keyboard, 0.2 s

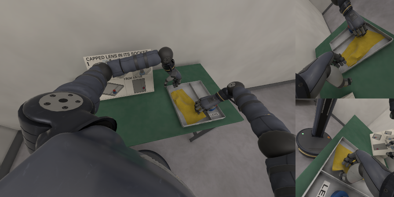R 355 606 304, 0 100 0, -98 0 -20, 26, tips 15 26 124, 21 67 125, 4 67 125, -13 66 121, -28 69 109. L 145 497 434, -21 98 -4, -96 -21 -20, 50, tips 15 -14 124, 21 -80 125, 4 -80 125, -12 -80 121, -28 -82 109. Base. Head 36 56. Camera 636, 0 83 56, 100 0 0

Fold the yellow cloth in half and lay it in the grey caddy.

R> d1 r18 x1 thumb 0 1 0 L> a3 r10 s4 l2 x1
